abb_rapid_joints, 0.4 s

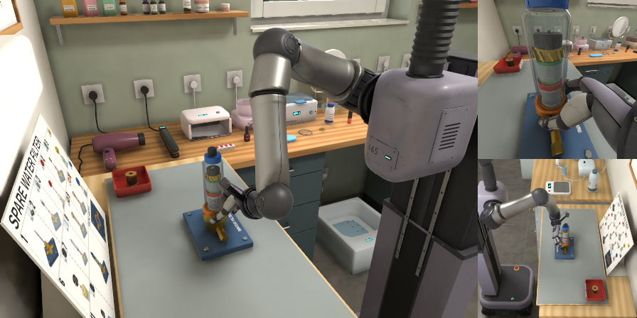R joints 119 -4 33 104 100 86 46, 460 -125 71, 62 -40 -67, -54 -84 0, 51, tips 11 6 104, 20 71 106, 5 70 105, -8 35 47. Torso joints 791. Base. Camera 652 501 533, -33 -83 -45, -93 37 -1
MoveAbsJ [119.5,-4.4,32.7,104.0,99.6,86.4,46.4], vmax, fine, tool0;
g_MoveTo 51.3;
Set_thumb [11.5,6.3,104.4];
Set_index [19.6,70.5,105.6];
Set_middle [4.7,70.0,104.8];
Set_ring [-8.1,35.3,47.4];
Set_torso [790.6];
Set_base [0.0,0.0,0.0];

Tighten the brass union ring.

MoveAbsJ [113.3,-5.3,33.7,87.4,113.5,95.4,47.2], vmax, fine, tool0;
g_MoveTo 36.5;
Set_thumb [16.7,30.3,101.4];
Set_index [19.5,62.0,104.3];
Set_middle [5.3,60.5,103.3];
Set_ring [-8.1,34.6,48.1];
Set_base [0.0,0.1,0.0];
